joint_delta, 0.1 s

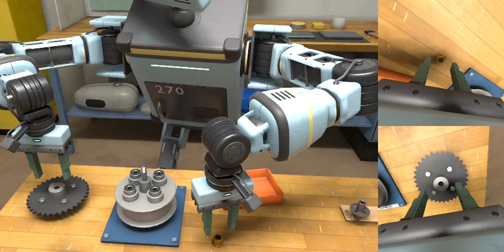R joints 126 48 -90 106 93 -92 50, 509 -231 872, 0 0 -100, 16 -99 0, 60. L joints 132 35 -105 95 -83 80 88, 547 179 834, -1 -1 -100, 50 -86 0, 42. Torso joints 322. Base. Camera 1024 226 1344, -85 -20 -49, -23 97 0

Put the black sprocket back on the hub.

R475501492502476521503494 B500500500
